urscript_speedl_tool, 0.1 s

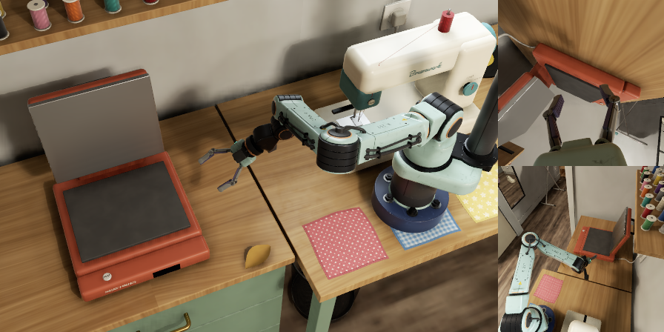R -74 1037 835, -75 66 -10, 57 55 -61, 62. Camera 1143, 0 77 64, 100 0 0

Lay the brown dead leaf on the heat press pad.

speedl(in_tool([-0.081, 0.220, -0.040, -0.52, 0.05, 0.25]), a=5)
rq_move(82)
